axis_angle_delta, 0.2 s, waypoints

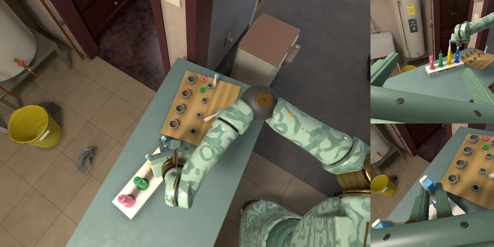R 598 -301 1055, 36 -73 -58, -91 -41 -5, 12. L 424 235 1209, 60 -79 -7, -78 -57 -28, 110. Base. Camera 487 -94 1781, 7 -35 -93, -99 -11 -3

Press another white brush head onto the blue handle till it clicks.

right position: 0.0 -0.2 -2.1; rotation: 0.64 0.76 -0.05 2.1; gripper: 0.0
left position: 0.3 -0.2 0.0; rotation: 0.73 0.68 0.02 0.1
base: 0.0 0.0 0.0
